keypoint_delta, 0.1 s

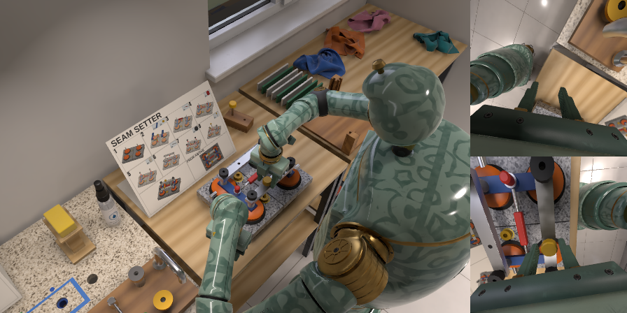R 120 971 713, 1 100 0, 81 -1 -58, 38. L 1 982 473, 0 100 0, -88 0 48, 41. Base. Camera 1123, 2 77 64, 100 -2 0

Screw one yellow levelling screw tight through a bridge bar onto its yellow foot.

R501499499514501482484501518 L500500500 B500500500
